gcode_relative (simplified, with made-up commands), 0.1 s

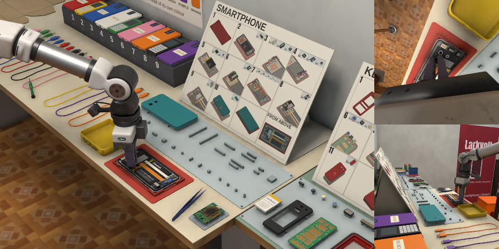R 672 -52 25, 2 1 -100, 90 45 2, 7. Camera -232 -897 949, 67 49 -56, 57 -82 -5

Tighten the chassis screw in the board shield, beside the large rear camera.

G91 G1 X0.0 Y0.0 Z0.0 A0.0 B0.0 C0.0 S8.5
